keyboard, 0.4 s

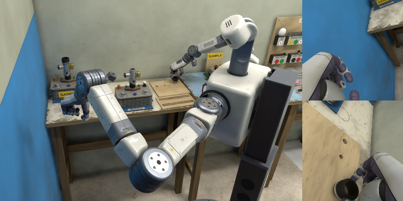R 190 830 1676, -2 98 18, -100 0 -8, 17, tips 15 24 124, 15 68 125, 6 44 64, -9 41 57, -21 41 52. L -239 587 830, 0 100 0, 77 0 -64, 7, tips 18 -31 107, 18 -63 108, 6 -43 74, -10 -40 66, -21 -39 60. Base. Camera 879, 2 52 86, 100 -3 0

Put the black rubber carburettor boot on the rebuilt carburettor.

R> r15 w1 x15 thumb 0 1 0 middle 0 1 -1 ring 0 1 -1 little 0 1 -1
